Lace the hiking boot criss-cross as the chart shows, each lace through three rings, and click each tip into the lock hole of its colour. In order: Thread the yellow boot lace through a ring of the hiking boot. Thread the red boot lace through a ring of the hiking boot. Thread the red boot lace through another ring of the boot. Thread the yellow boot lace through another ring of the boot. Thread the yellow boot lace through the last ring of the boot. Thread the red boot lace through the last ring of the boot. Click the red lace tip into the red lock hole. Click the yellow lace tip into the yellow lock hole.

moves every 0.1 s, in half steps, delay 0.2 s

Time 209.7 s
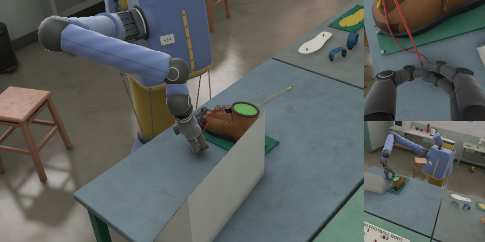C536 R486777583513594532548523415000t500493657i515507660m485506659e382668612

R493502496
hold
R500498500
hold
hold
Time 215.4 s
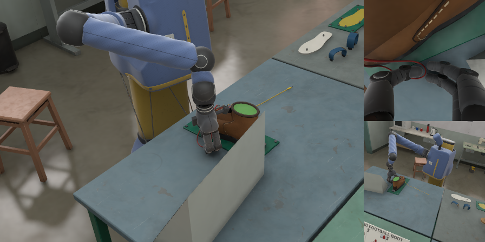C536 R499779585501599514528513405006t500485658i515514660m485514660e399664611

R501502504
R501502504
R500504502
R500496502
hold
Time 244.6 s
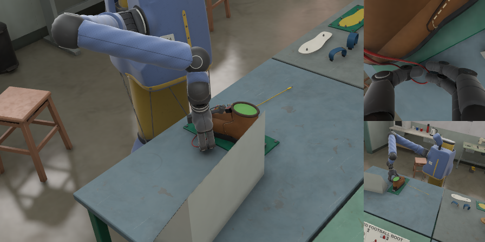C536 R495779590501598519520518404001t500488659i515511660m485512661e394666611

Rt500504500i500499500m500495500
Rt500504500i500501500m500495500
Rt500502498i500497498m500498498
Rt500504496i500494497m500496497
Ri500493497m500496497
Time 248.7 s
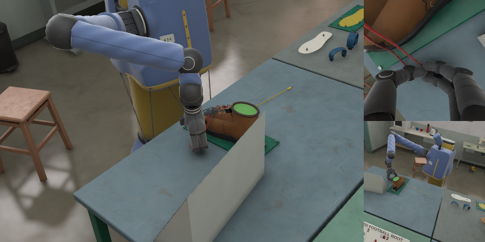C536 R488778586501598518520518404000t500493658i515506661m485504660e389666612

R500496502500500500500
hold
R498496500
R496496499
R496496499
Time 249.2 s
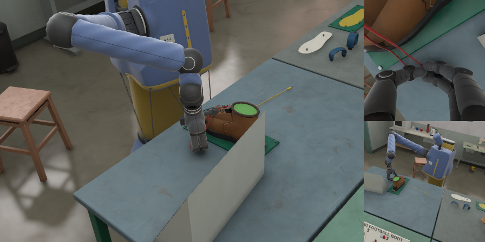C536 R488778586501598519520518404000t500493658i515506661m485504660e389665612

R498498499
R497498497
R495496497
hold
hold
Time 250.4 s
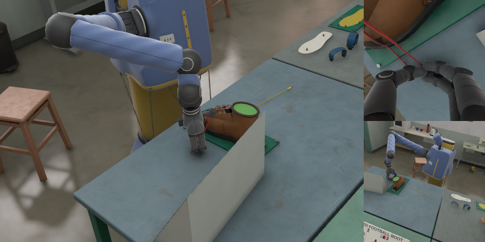C536 R487778585501598519520518404000t500493658i515506661m485504660e389666612

R506498507
R506498507
R506498507
R506498509
R507500511
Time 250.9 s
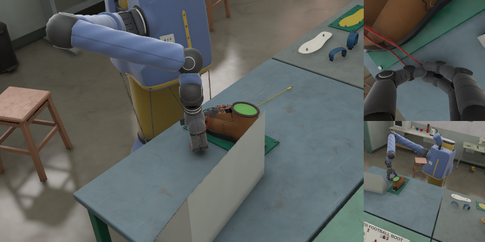C536 R489778587501598518520518404000t500493658i515506661m485504660e390666612

R509500510
R508498508
R506498507
hold
hold
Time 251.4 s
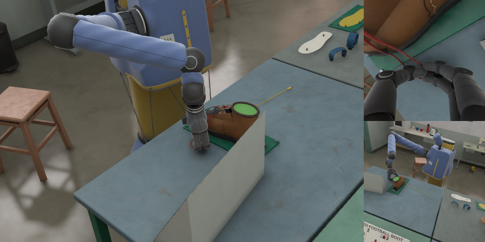C536 R490778588501598518520518404000t500493658i515506661m485504660e391666611

hold
hold
hold
hold
hold
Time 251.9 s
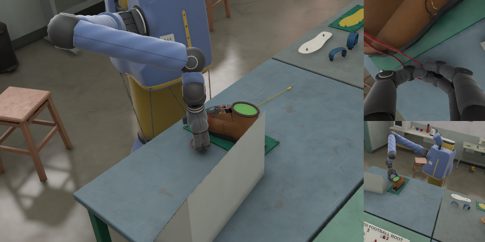C536 R490778588501598518520518404000t500493658i515506661m485504660e391666611

hold
hold
hold
hold
hold
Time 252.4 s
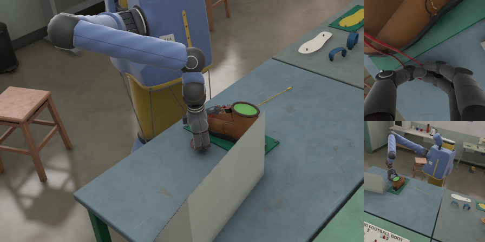C536 R490778588501598519520518404000t500493658i515506661m485504660e391666611

R495496497
R490494492
R487494491
R490496492
R492496494500500502500
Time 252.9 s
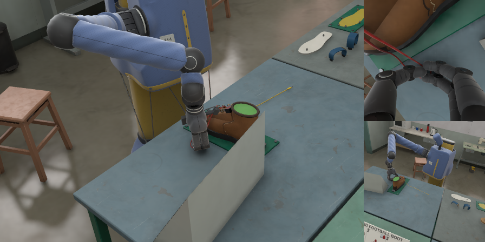C536 R489778587501598519520518404000t500493658i515506661m485504660e390666611

R493496496
R493496496
R493498496
hold
hold
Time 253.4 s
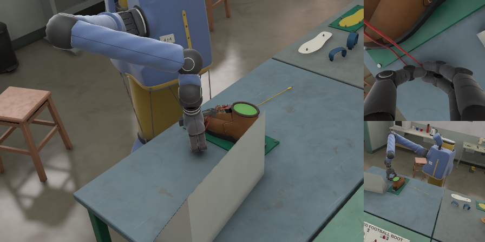C536 R487778585500598519520519404000t500493658i515506661m485504660e389666611

hold
hold
R501496504
R503496505
Re502500500
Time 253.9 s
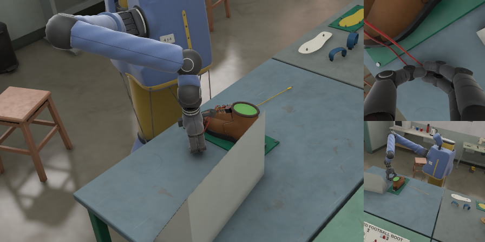C536 R486778585500598519520519404000t500493658i515506661m485504660e389666611

R503498505
R503496505500500498500
R505496505
R503498505
R505498505
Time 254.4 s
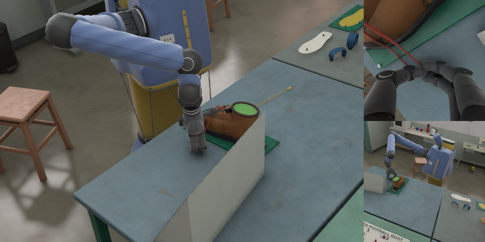C536 R487778586501598519520518404000t500493658i515506661m485504660e389666612

R505498505
R506498507
R504498507
R504498507
R506498507
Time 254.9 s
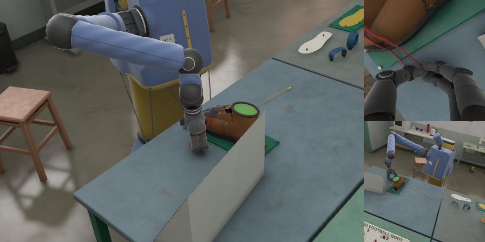C536 R488778586501598519520518404000t500493658i515506661m485504660e389666611

R505500505
hold
R501498504
R501496504
hold
hold
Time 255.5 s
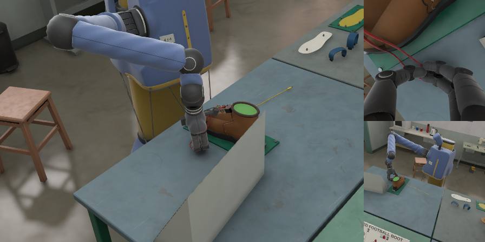C536 R489778587501598519520518404000t500493658i515506661m485504660e390666611

Rt500500499i500499498m500501499
Rt500495500i500504499m500506500
Rt500492500i500507499m500509500
Ri500508500
hold
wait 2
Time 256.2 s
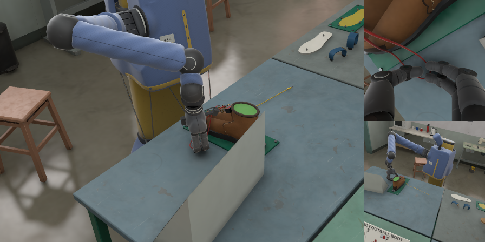C536 R489778587501598519520518404005t500485658i515513660m485513660e390666611

hold
hold
R500490502
R500482502
R500476502e503488505
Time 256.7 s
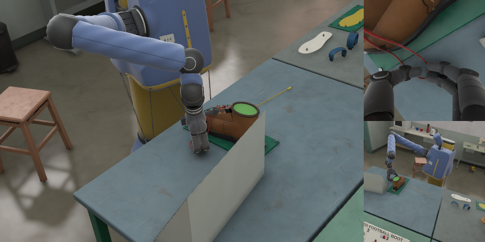C536 R489778587501598519520518404006t500485658i515514660m485514660e390666611

R498472500
R495460497
R490456494
R493470498
R500488500
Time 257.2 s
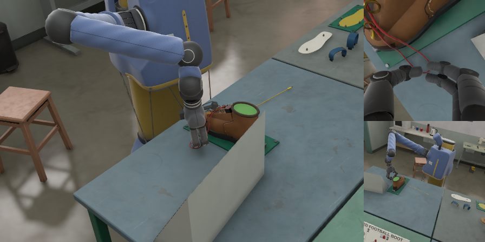C536 R488770586501598519520518404006t500485658i515514660m485514660e389662614

R502496501
hold
R501490506498494500500
R510458514489470499500e514464517
R520424522481446498500e521434534
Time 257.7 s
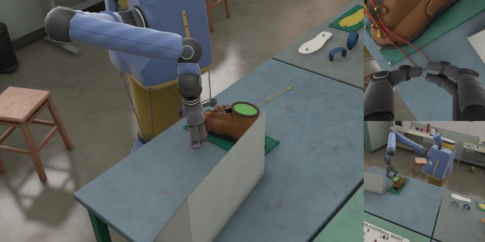C536 R488768586501598518522518404006t500485658i515514660m485514660e389661614

R526406529475434498500e521426542
R526410531475430498500e513432544
R528422528478432501500e515438544
R532434529478432503500e523440544
R534454531480432511500e543424557
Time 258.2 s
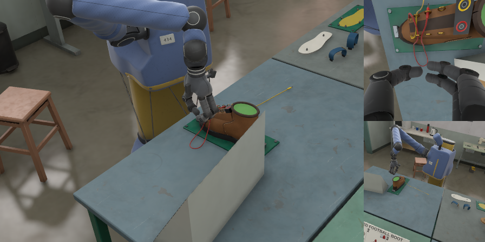C536 R494747592498600497573499431006t500485658i515514660m485514660e393642626

R530468530480434517500e556424558
R530478530480434519500e553442549
R528484530480434519500e544456538
R530486532480434519500e540464536
R531488534480432519500e530478521
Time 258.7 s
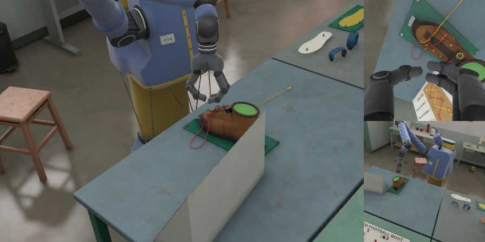C536 R501739598493597478598503483006t500485658i515514660m485514660e403626638

R531494534480434519500e522486515
R530498532478434520500e525484519
R532504531480438528500e548478527
R535508535482442535500e577474535
R537516534481444540500e592478537
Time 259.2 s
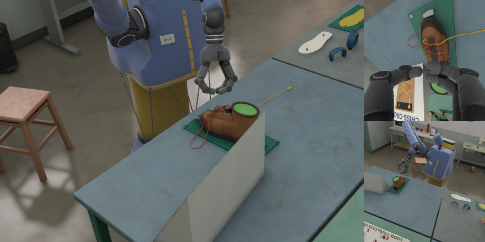C536 R510738606496589454584527546006t500485658i515514660m485514660e415617649

R535524535479444542500e596482538
R533528533479444542500e598488538
R531530534481446542500e594492539
R531530534481446542500
R530528532481448540500
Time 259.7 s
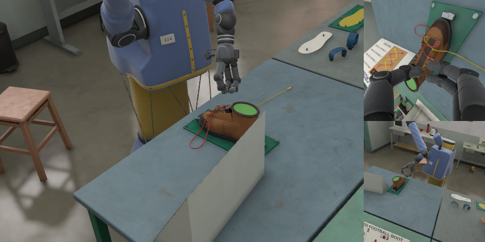C536 R520744614494576435534563570006t500485658i515514660m485514660e441612661

R519516520488468526500
hold
hold
hold
R486508493500498492500
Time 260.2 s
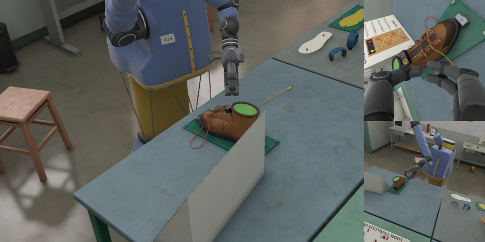C536 R524748618497569428503573569006t500485658i515514660m485514660e452612666

R473518484501496487500
R473518482501496487500e456510465
R483512488500498492500
R494508491
R500508492
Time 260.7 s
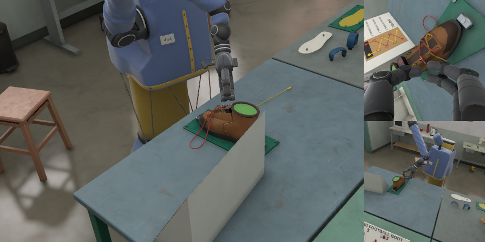C536 R519752615504569428507572569006t500485658i515514660m485514660e445613661

R500508492
R501506494
R501502498
hold
hold
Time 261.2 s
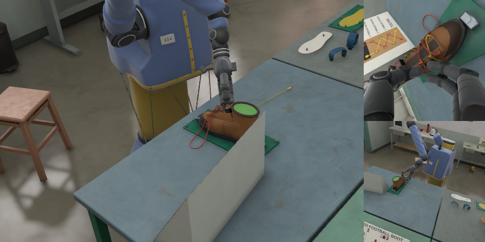C536 R519754612504569428507572569006t500485658i515514660m485514660e445615657

R500498502
hold
R500500500
R500500500
R502500500500500498500
R502500500
R500500498
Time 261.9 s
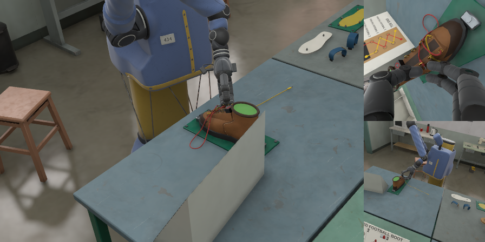C536 R519755611504569428508572569006t500485658i515514660m485514660e444616657

R500500498
R500500500
R500500500
R500502500
R500498502i500500501
hold
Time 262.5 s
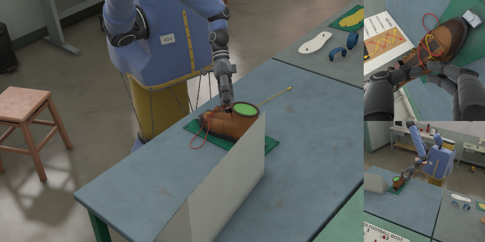C536 R519756611505569428508572569006t500485658i515514659m485514660e444616656

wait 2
Ri500500501
hold
R500498502t500502500i500498501m500498500
Rt500505500i500495500m500495500
hold
Rt500504500i500495500m500495500
Rt500499500i500500501m500499500
Rt500501499i500499500m500498499
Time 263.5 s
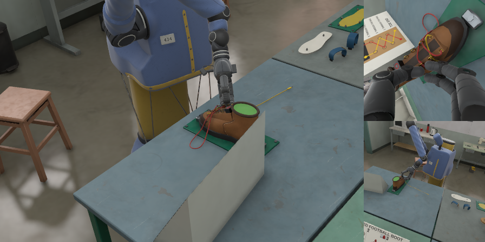C536 R519755611505569428508572569000t500490658i515509659m485509660e444616656

Rt500501499
Rt500502499i500499499
Rt500502499i500498499m500499499
Rm500498499
hold
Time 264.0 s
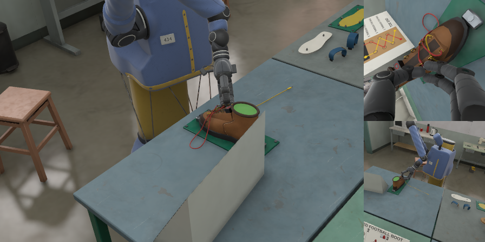C536 R519755611505569428508572569000t500491657i515507659m485507659e444616656

Rt500501500
hold
hold
Rt500502500i500499500
hold
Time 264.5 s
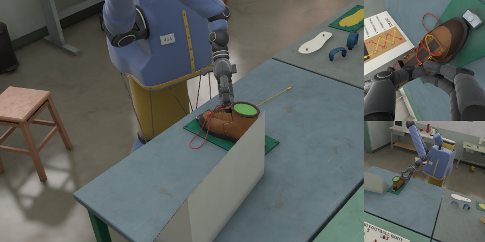C536 R519755611505569428508572569000t500492657i515507659m485506659e444616656

R503498503i500498500
Rm500498500
R503498505
Rt500502499i500498499
R503498505m500497499
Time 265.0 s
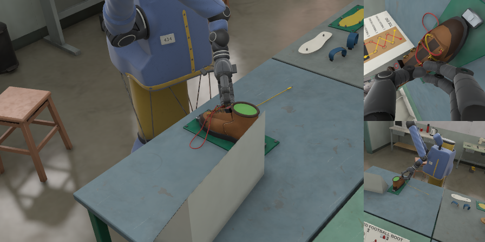C536 R519756611505569428508572569000t500492657i515506659m485506659e445616656

Ri500498499
Rm500498499
hold
hold
R505498505
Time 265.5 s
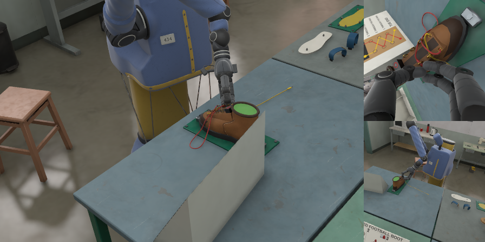C536 R519756611505569428508572569000t500493657i515506659m485505659e445616656

R508498506
R508498508
R506498509
R506500509
R506500509
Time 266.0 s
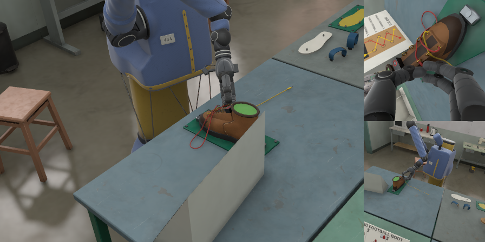C536 R521756612505569428508572569000t500493657i515506659m485505659e447616657

R506498509t500501500i500499500m500499500
R506498509
hold
hold
hold
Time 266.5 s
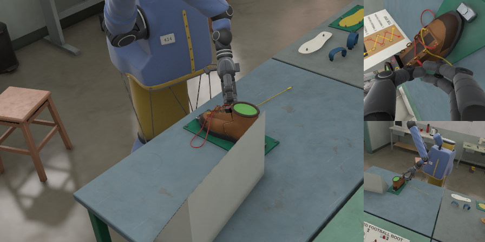C536 R522756614505569428508572569000t500492658i515505660m485506660e449617657

hold
hold
hold
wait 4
R517502512502502500500
R532506523501502498500
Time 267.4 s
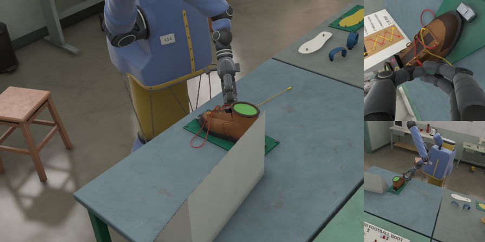C536 R522756614505569428508572569000t500492658i515505660m485506660e449617657

R538510528501502496500t500501500i500501500m500500499e539508509
R538508528503504495500i500499500m500499500
R540506527503504497500i500501500m500500499
R544508526506506499500
R555510530509508502500
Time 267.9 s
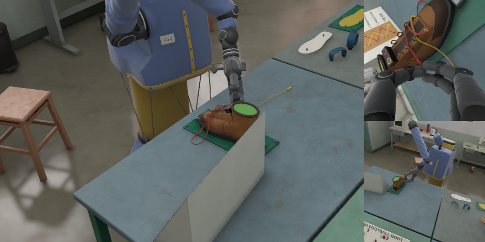C536 R530759620505571429512570571000t500493658i515506660m485506660e458619660

R566512533511510503500i500499500m500499500e563520513
R573512536512512505500
R573510536514512505500
R568512535517514504500
R565512531519514503500e549534498
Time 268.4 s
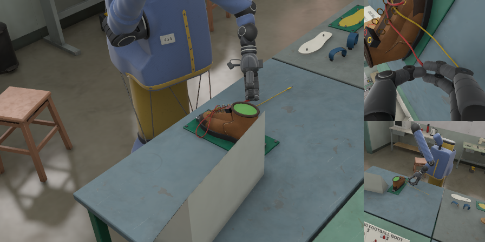C536 R547762628496577436517564575000t500493658i515506660m485507660e475624663

R562514528526512506500e543536491
R561512528530512505500
R561514528530514505500
R561516528530514505500
R560516526532514506500
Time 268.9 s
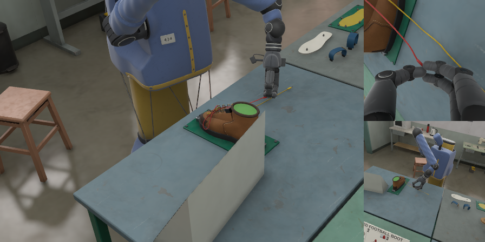C536 R564766636485589457524546585000t500493658i515506660m485506660e486634661

R558514525532514504500e547552490
R555516523527514502500
R551514523523514494500
R544516518519518485500
R536514512513520476500
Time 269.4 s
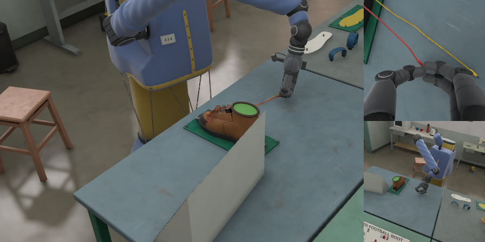C536 R578771643476596483534525591000t500493658i515506660m485506660e496645659

R531514511509522471500
R531514511507522471500
R528512512507516478500i500499499
R523510511505510486500t500501499
R517512510
